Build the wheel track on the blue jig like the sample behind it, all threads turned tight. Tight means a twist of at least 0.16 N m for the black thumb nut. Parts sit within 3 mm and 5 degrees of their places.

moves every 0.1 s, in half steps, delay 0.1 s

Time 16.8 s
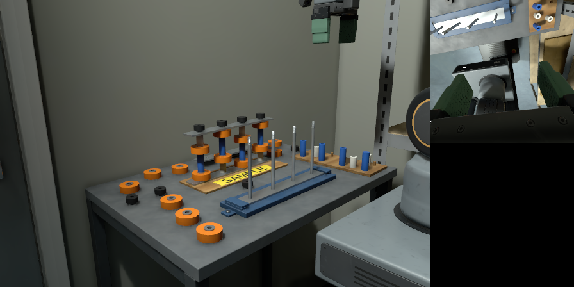C515 R568496460500600500576500565094e598450381

hold
B505500501
B518500502
B533500504
B539500504
B532500504
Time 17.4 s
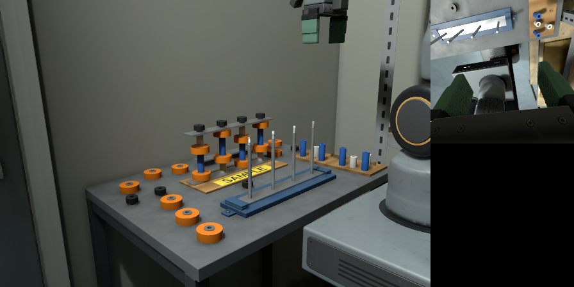C515 R562496467500600500576500565094e593450386

B516500502
hold
hold
hold
hold
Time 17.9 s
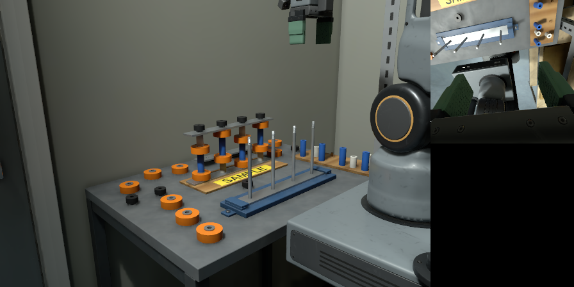C515 R557496471500600500575500566094e588450392

hold
hold
hold
R485508502498504499466
R468518503498508499500
R440534505495514496500
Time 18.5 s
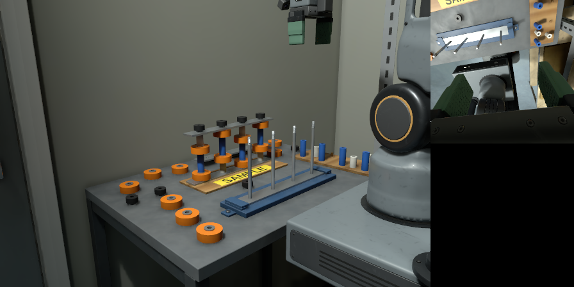C515 R557497471500600500576500565094e587450393

R421546505493522494500
R406554507491530495500
R402554508489536495500
R402556508487542494500
R400556507485544495500
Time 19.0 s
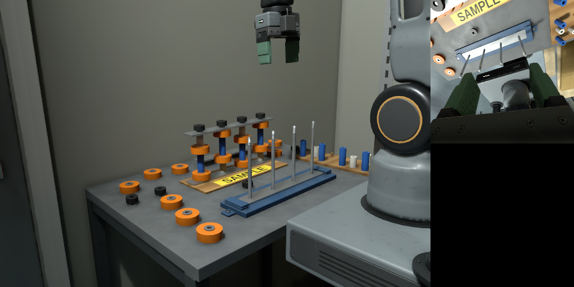C515 R536508472504600492588500547067e580451406

R398556507484546497500
R398556507484548499500
R398556507484550499500
R398556507483552501500
R398556507482552503500
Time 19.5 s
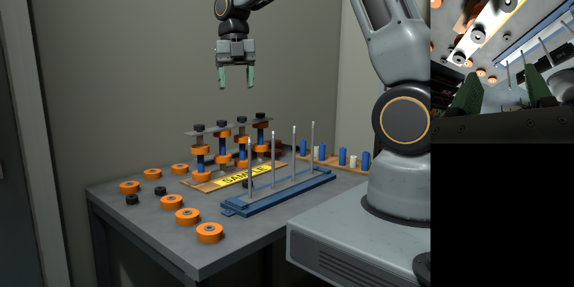C515 R510523474502597477600500507060e564458423

R397558509482552505500
R397558509482552505500
R399560509483550507500
R401562510484548510500
R403566510486546511500
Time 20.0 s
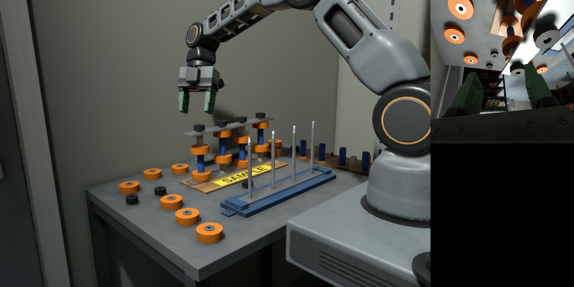C515 R483538475486592464593499462060e549471436

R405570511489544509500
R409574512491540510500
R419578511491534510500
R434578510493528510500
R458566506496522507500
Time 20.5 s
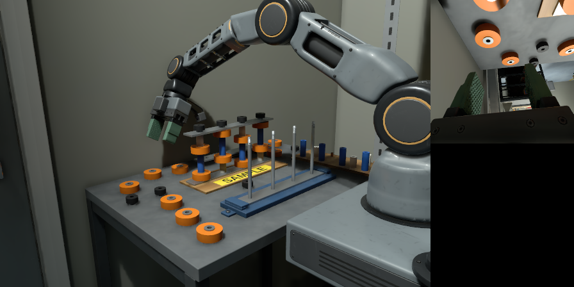C515 R459557477466586463573499432060e537487443

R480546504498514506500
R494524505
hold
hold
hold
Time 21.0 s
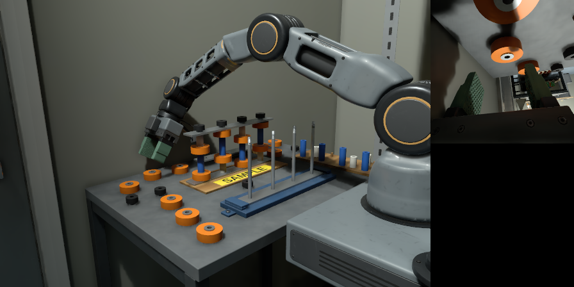C515 R453567478459584464565500424060e533494444

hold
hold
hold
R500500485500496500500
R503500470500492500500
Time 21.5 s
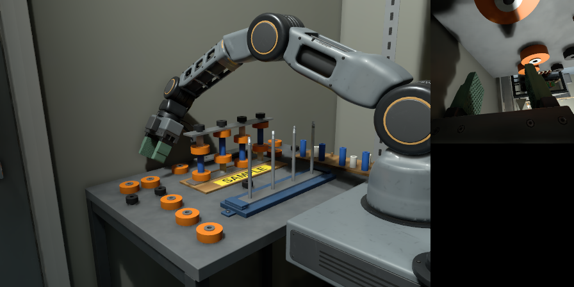C515 R453567478459584465565500424060e533494444

R504498445500484500500
R506498433500476500500
R506500439500478500500
R504500459500486500500
R503500478
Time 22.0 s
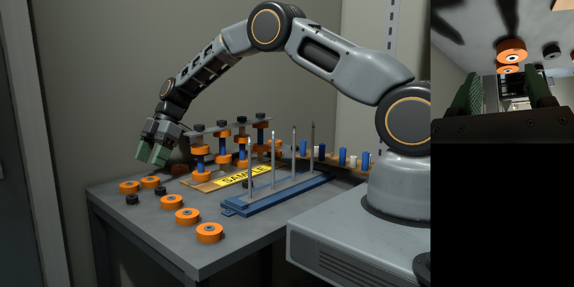C515 R454567466464584460575500434060e533488439

hold
hold
hold
R500510494
R502522488
R502534488
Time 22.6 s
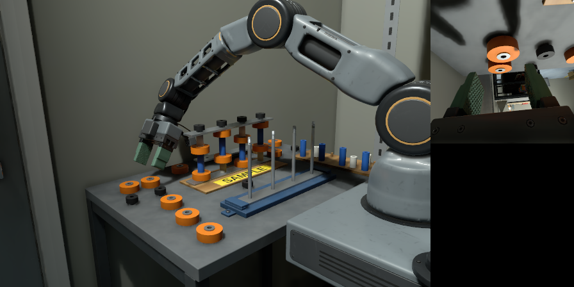C515 R455568462465584458577500437060e533487438

R500540494
R501538498
R500532500
hold
R500506500
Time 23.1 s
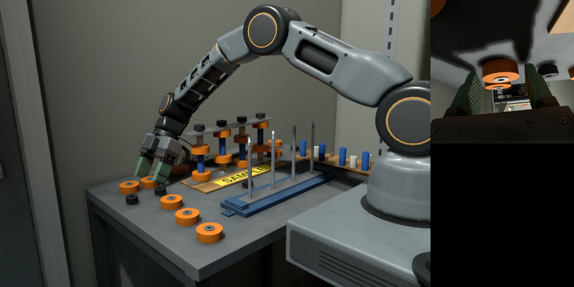C515 R455577460465584458577500437060e531491439

R500500500
R500500500501500498460
R500500500501500498460
R500500500500500500460
R500500500500500500460
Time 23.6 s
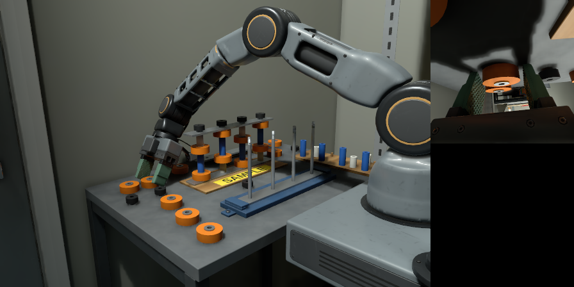C515 R455578460466584458577500437051e531491439

R499500502500500500460
R500500500500500500490
R500500500500500500490
R500500500500500500490
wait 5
R500484500
R502464501
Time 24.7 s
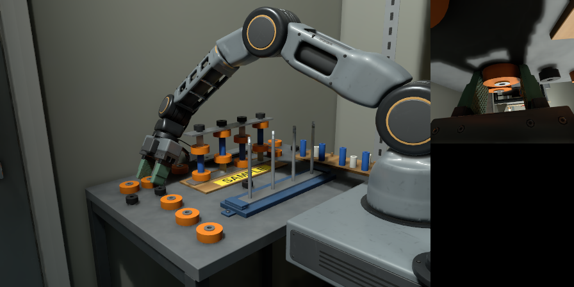C515 R455578460466584458577500437046e530491439

R504434499
R510412501
R521398500
R532392499500498500500
R549398498498490499500
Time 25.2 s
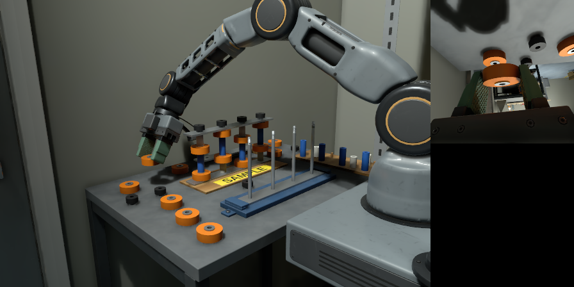C515 R457560460466584459577500437046e536482436

R566408497498482499500
R583422496498470499500
R595436495500458500500
R604454496500450500500
R612466496500446500500
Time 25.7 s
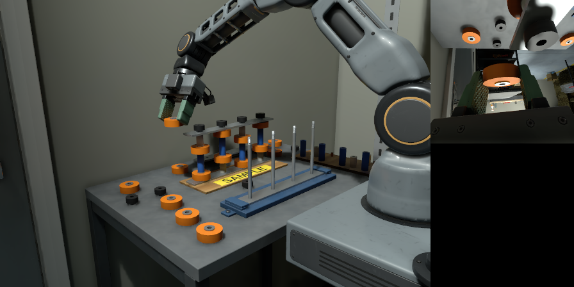C515 R475538460475584452588500453046e549468431

R619480494499442498500
R621488495499440498500
R622496497499438498500
R622498497500440500500
R622502497500442500500
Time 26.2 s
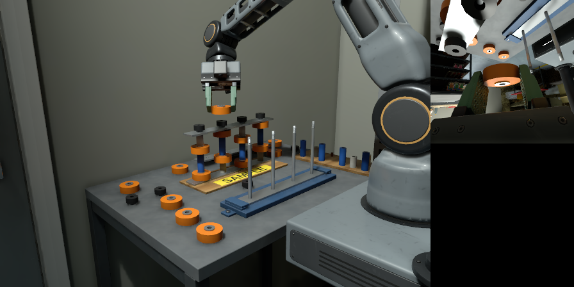C515 R506532459501584446600500502046e559461427

R620504498501446498500
R615510499499452498500
R605516498499460498500
R578522498500472500500
R544524501500484500500
